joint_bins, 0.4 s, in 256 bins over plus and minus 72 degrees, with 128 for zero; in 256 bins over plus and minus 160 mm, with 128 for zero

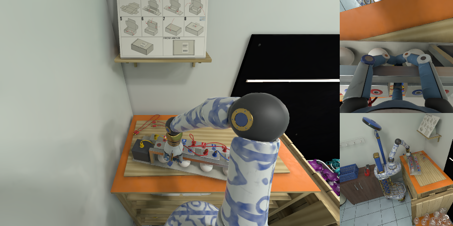R joints 14 23 40 122 -23 42 -8, 413 134 963, 1 0 -100, 66 75 1, 0, tips 0 -5 133, 7 1 133, -2 6 133. Torso joints 573. Base. Head 0 40. Camera 25 151 1607, 76 0 -64, 0 -100 0

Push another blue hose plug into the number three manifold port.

126 128 127 127 128 128 131 47 128 94 149 162 148 155 94 150 156 128 128 128 128 128 128
